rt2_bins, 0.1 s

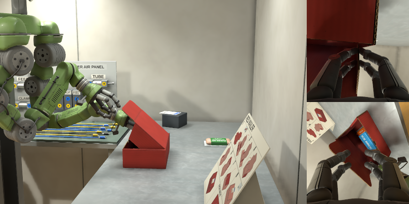R 416 -18 220, 76 -2 -65, -51 62 -60, 34, tips 18 -25 147, 18 25 147, -18 25 147, -18 -26 147. L 541 139 109, 92 2 -38, -4 100 -5, 0, tips 18 8 146, 18 -6 146, -18 -8 147, -18 7 147. Base. Camera 701 -1569 531, -7 98 -17, 100 7 -1

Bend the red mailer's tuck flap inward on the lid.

0 129 134 132 118 131 137 185 128 128 128 128 128 128 128 128 128 128 128 128 128 128 128 128 128 128 255 128 128 128 128 128 128 128 128 128 128 128 128 128 128 128
